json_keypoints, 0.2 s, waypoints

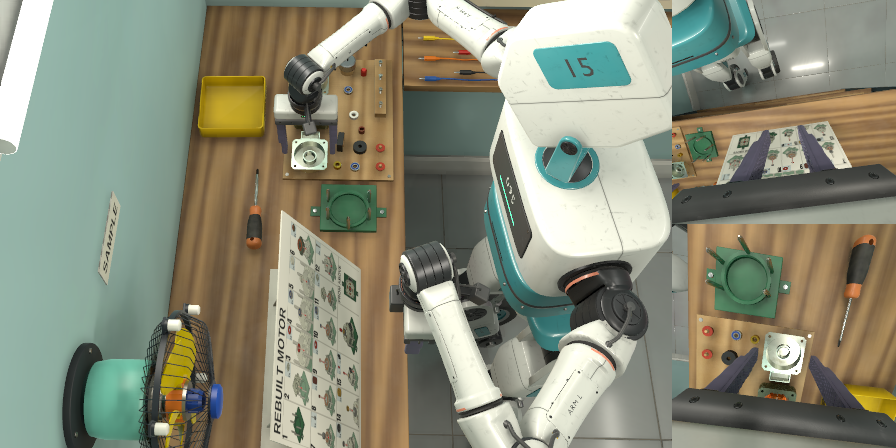R 452 -360 54, 0 -1 -100, 99 -16 0, 94. L 339 177 283, 0 0 -100, 16 99 0, 51. Base. Camera 526 628 1578, -6 -46 -89, -99 14 -1
{"right": {"points": [452.6, -359.6, 174.4, 396.1, -350.9, 54.4, 508.6, -369.4, 54.3]}, "left": {"points": [338.8, 176.9, 403.2, 344.6, 211.6, 283.1, 333.0, 141.8, 283.2]}, "base": [0.0, 0.0, 0.000]}

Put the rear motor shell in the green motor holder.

{"right": {"points": [451.8, -359.3, 156.9, 395.5, -350.7, 36.9, 508.0, -369.2, 36.9]}, "left": {"points": [338.9, 176.8, 403.1, 344.7, 211.5, 283.1, 333.1, 141.6, 283.2]}, "base": [-0.1, 0.0, 0.000]}
